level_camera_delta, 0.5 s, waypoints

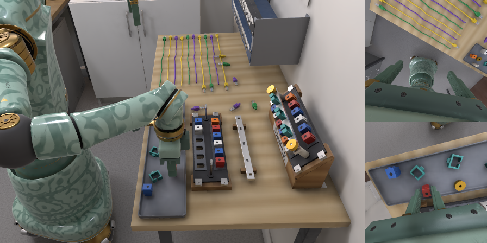R -50 590 486, -1 100 -1, -1 1 100, 26. L -183 397 1004, 0 100 0, 27 0 -96, 110. Camera 625, -3 67 75, 100 4 0

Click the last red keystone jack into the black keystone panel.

R500500500500500500474 L500500500
